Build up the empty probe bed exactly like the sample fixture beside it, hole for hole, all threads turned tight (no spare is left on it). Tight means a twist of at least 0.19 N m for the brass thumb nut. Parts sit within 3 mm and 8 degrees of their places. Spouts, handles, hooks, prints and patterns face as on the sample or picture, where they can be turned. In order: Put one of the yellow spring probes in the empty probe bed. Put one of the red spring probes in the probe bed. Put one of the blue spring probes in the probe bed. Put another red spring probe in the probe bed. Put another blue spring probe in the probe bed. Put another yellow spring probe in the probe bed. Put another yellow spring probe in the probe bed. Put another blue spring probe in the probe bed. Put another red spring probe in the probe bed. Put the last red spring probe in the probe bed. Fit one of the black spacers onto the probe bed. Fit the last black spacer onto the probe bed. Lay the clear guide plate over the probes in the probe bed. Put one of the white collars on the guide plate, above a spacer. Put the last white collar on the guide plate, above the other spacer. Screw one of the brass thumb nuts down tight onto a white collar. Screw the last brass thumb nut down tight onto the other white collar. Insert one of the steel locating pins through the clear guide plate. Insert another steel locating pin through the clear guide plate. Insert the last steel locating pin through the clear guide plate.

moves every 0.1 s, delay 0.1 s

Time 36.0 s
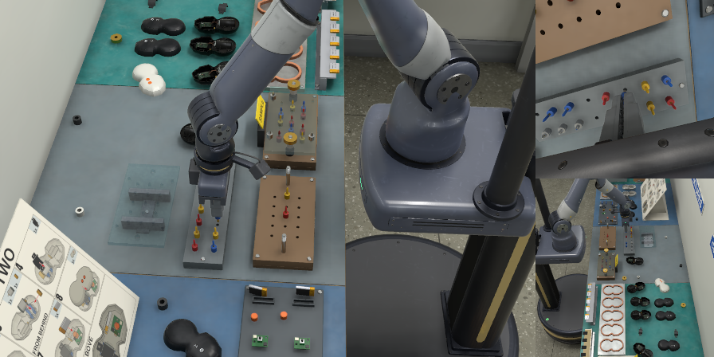C547 R477756470499600500494500400003e522627485

R537498515
R538499515
R534500513
R529500512
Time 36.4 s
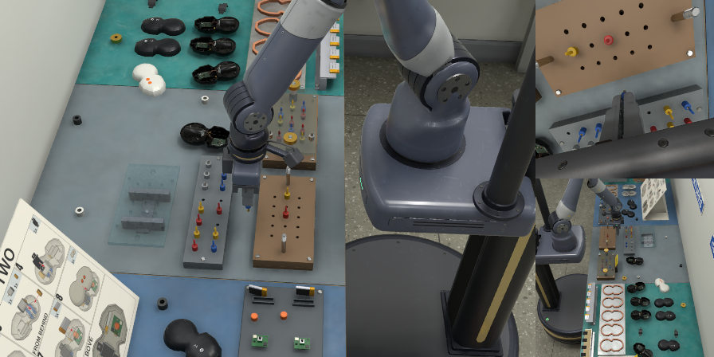C547 R492755476499600500494499400003e529621488

R523500510
R518500507
R512500504
R507500503
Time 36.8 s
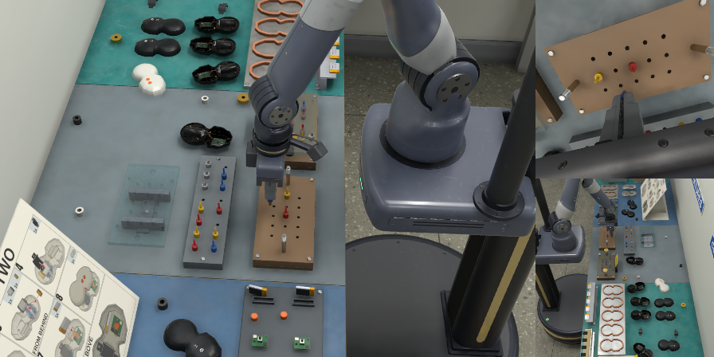C547 R501755479499600500494500400003e533619490

hold
hold
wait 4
R501502501
R501503501
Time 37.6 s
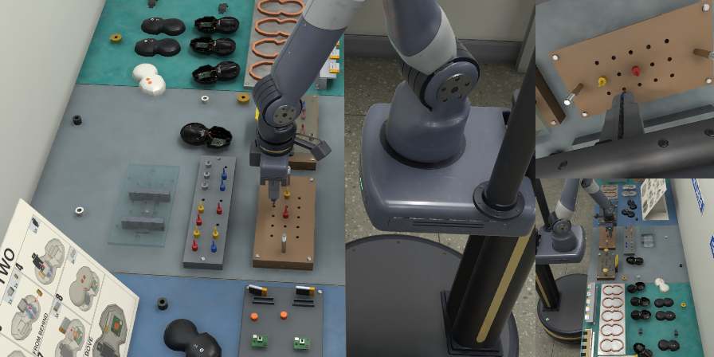C547 R502755480499600500494500400003e534618490

R501504501
R501505501
R501507501
R501509501
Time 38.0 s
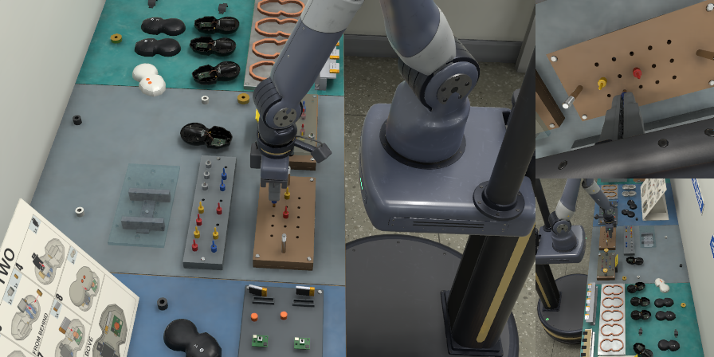C547 R503757480499600500494500400003e532619489

R501509501
R501509500
hold
hold
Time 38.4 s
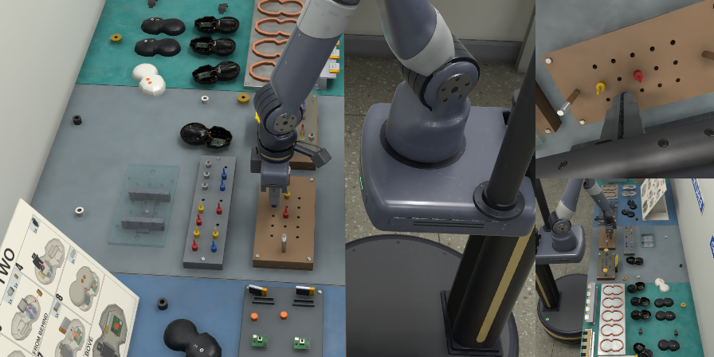C547 R503760480499600500494500400003e529621488

hold
R501503501500501499510
hold
R500502501500500500500
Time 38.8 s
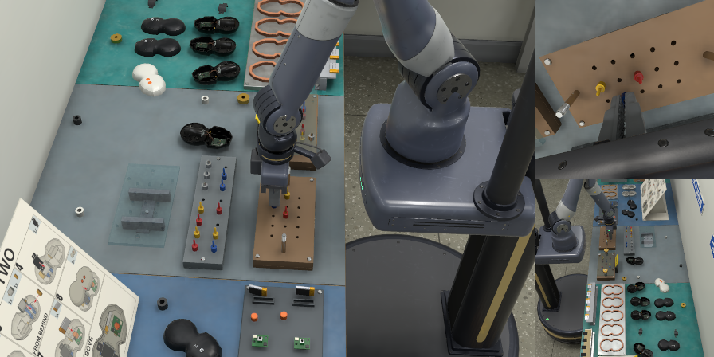C547 R503761480500600500493500400009e529622488

hold
R500495500
R501487500
R494483500
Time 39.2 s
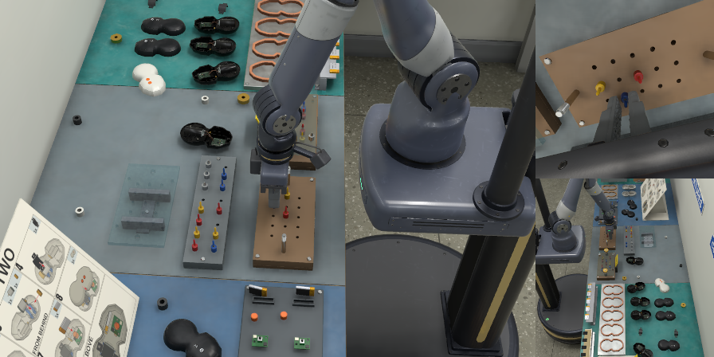C547 R503760480500600500493500400013e529622488

R481484499
R468489497
R462495496
R462499497
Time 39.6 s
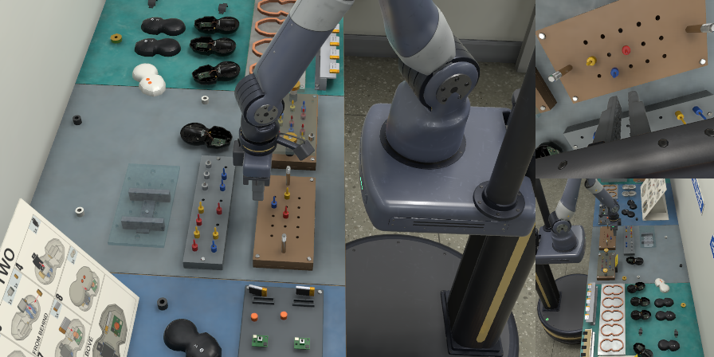C547 R493754479500600500493500400013e532620490

R467500497
R473500497
R479501498
R486503500
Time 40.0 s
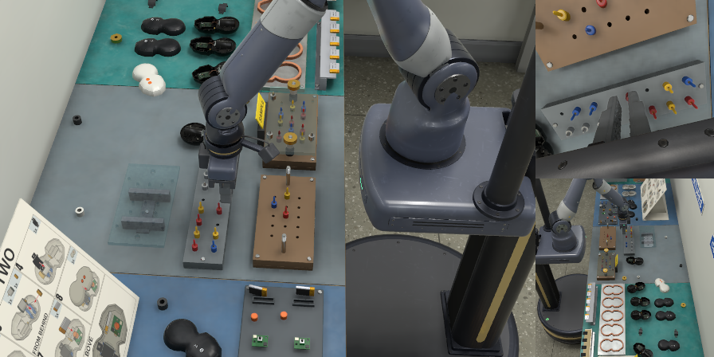C547 R480754478500600500493500400013e525624489

R493504500
R498504500
hold
hold
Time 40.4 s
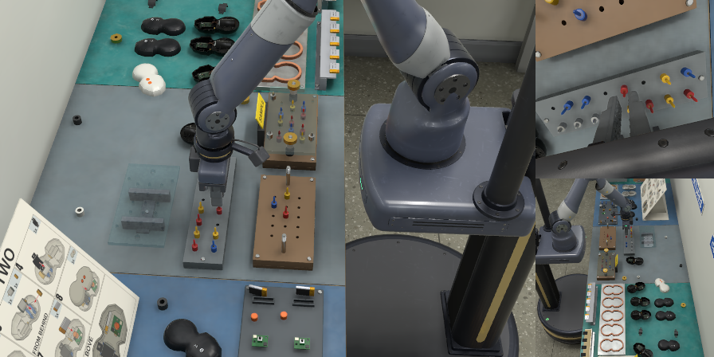C547 R476756477500600500493500400013e521626489

R501499501
hold
R501501501
R501504501
R501507501
R501510501
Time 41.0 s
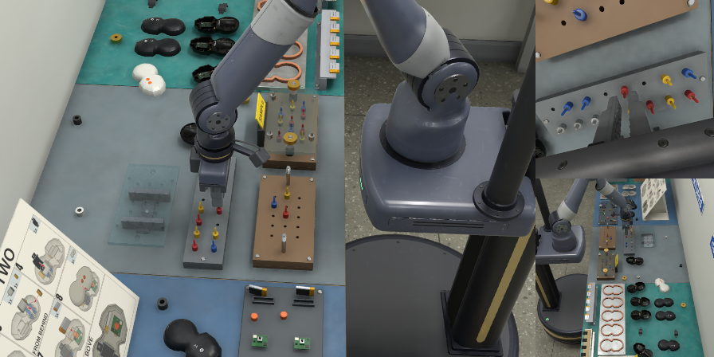C547 R476757477500600500493500400013e521627489

R501510500
R500508500
R500505501
hold
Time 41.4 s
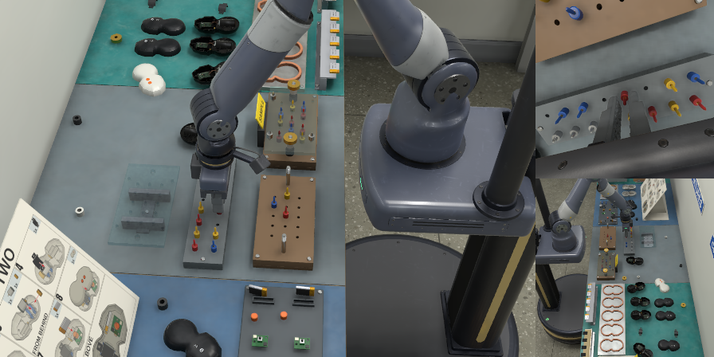C547 R476761477500600500493500400013e518629488

hold
R501499500500500500487
hold
hold
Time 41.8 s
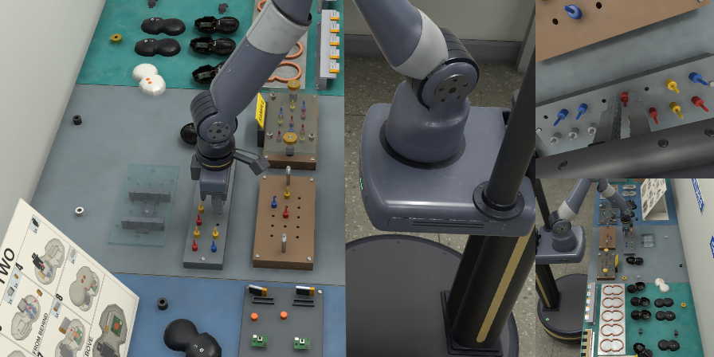C547 R476762477500600500493500400008e518629488

hold
hold
R501496501
R501491501
R501485501
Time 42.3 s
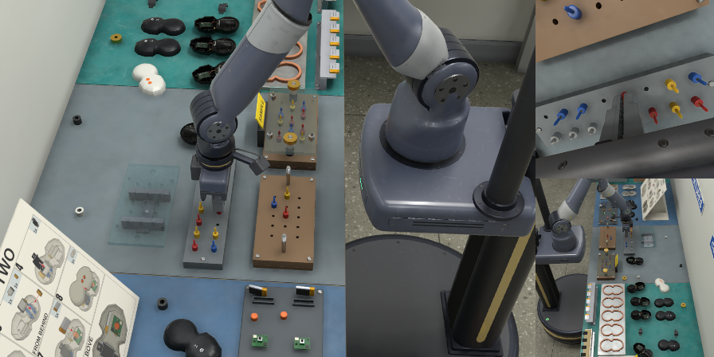C547 R476761477500600500493500400003e518629488

R502481501
R507474501
R515470501
R531477502
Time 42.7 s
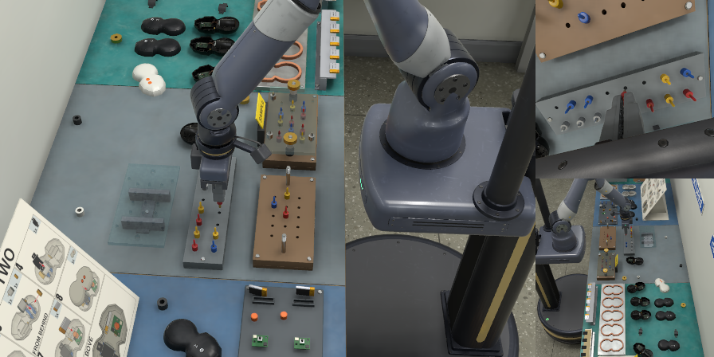C547 R477753477500600500493500400003e524624490

R545487503
R550496503
R549499503
R543501503
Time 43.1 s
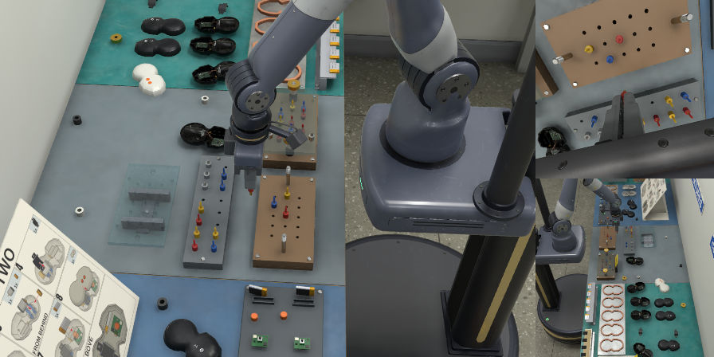C547 R494746478499600500493500400003e538616492

R539503503
R531508503
R522514502
R513516501
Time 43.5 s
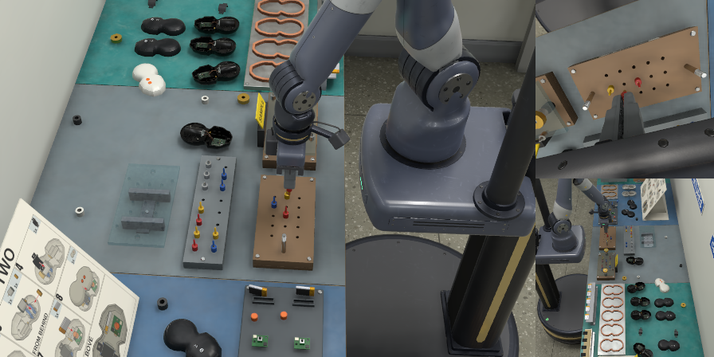C547 R511748479499600500493500400003e546613492

R507515501
R502511501
R500507501
R500503501
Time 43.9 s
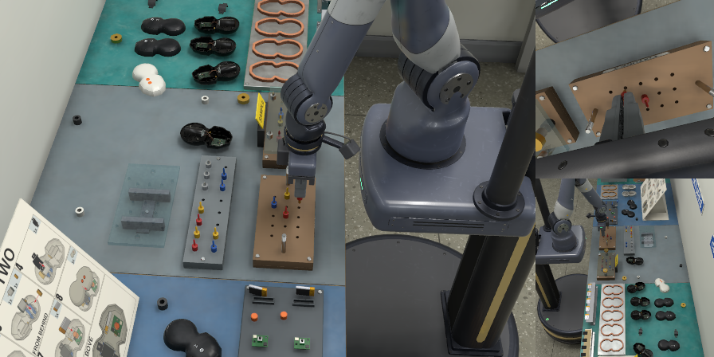C547 R514754479500600500493500400003e541616490

hold
hold
R500501500
R500503500
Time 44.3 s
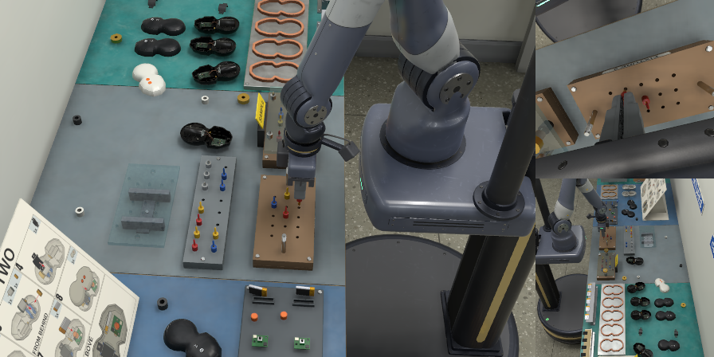C547 R514755479500600500493500400003e540616489

R500505500
R501506500
R501507500
R500508501
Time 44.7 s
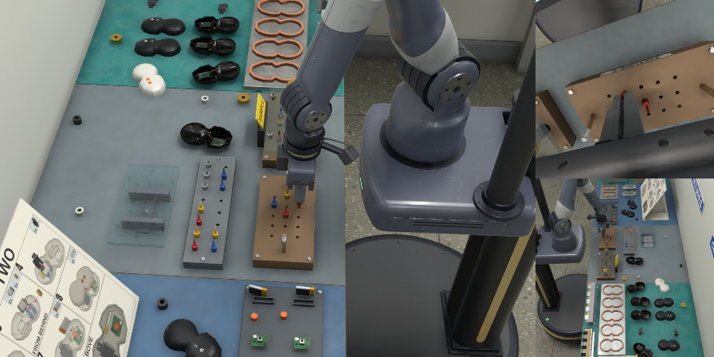C547 R514758479500600500493500400003e537617488

R500509501
R501509501
R501507501
hold
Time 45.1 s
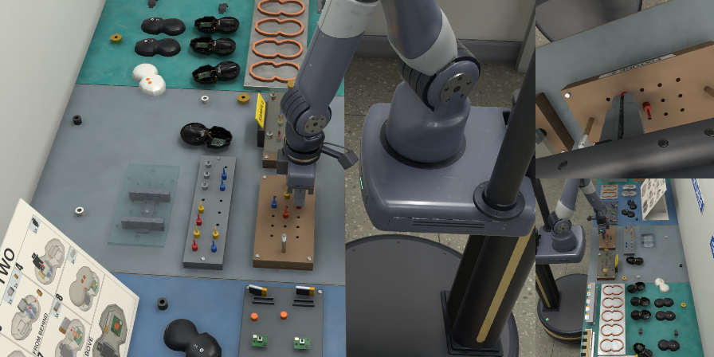C547 R514760479500600500493500400003e534619487

hold
R501503501500500500510
hold
hold
hold
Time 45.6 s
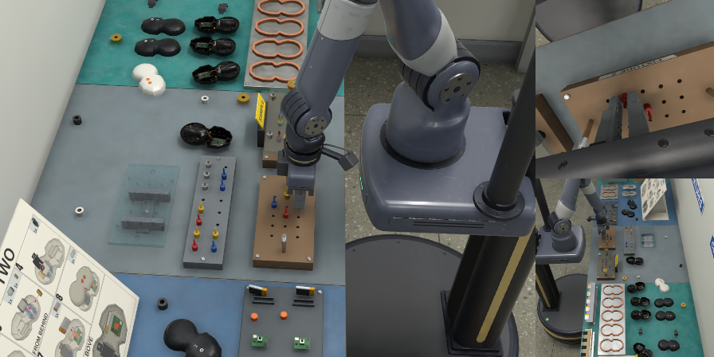C547 R515761479500600500493500400013e533620486

R500495500
R500487500
R496479502
R489474505
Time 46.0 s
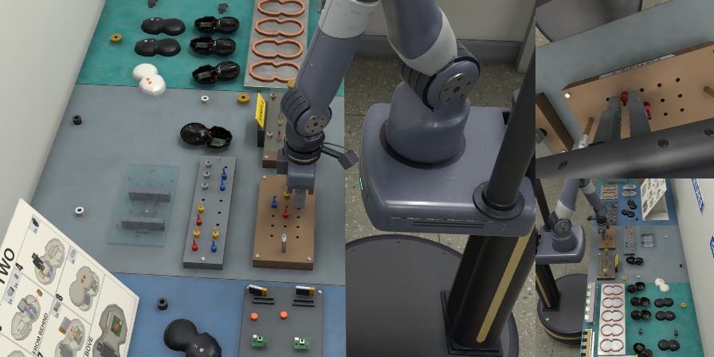C547 R514759479499600500493500400013e535618487

R477479509
R463490513
R455497516
R455499516
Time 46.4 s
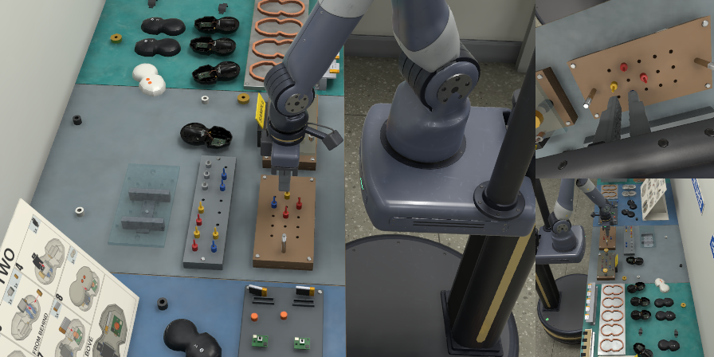C547 R507751482499600500493500400013e540615493

R460500515
R464500513
R469501511
R474503510
